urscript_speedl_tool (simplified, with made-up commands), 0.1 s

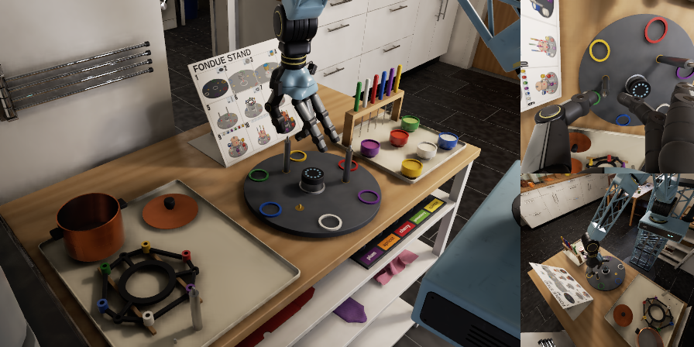R 81 578 1029, 0 100 1, 77 0 -64, 35, tips 0 -31 176, 30 116 165, 0 28 178, -30 119 162. Camera 727, 0 57 82, 100 0 0

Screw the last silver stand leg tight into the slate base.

speedl(in_tool([-0.129, 0.024, -0.093, 0.03, 0.03, -0.83]), a=5)
rq_move(200)
set_thumb([0.000, 0.016, 0.000])
set_index([0.000, 0.027, -0.030])
set_middle([0.000, 0.000, 0.000])
set_ring([0.000, 0.000, 0.000])
